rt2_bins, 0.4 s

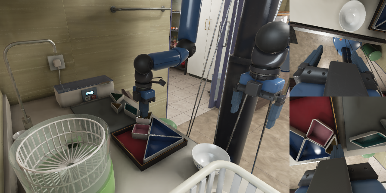R 412 -136 64, 0 -1 -100, 1 -100 1, 2. L 275 230 186, 0 0 -100, 0 -100 0, 94. Base. Camera 800 427 473, -52 -74 -43, -82 58 -1

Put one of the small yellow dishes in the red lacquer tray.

0 128 129 111 129 127 128 254 128 128 128 128 128 128 0 128 128 128
